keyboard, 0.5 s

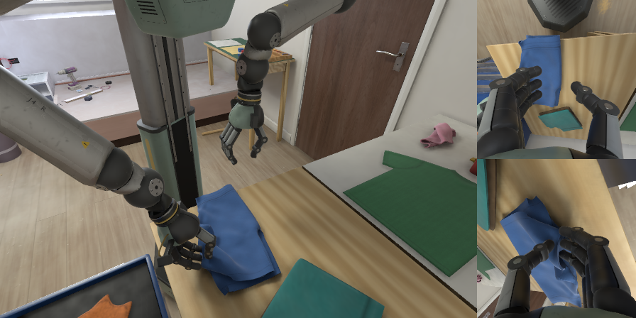R -86 547 361, 41 91 -1, -91 41 1, 8, tips 0 -12 145, 23 13 146, 0 13 146, -23 11 147. L 12 413 589, -9 99 -11, 94 12 32, 47, tips 0 33 145, 23 -32 147, 0 -32 147, -23 -32 147. Base. Camera 594, 0 59 81, 100 0 0

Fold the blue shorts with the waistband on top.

R> d2 r1 x8 thumb 0 7 0 index 0 -6 0 middle 0 -6 0 ring 0 -7 0
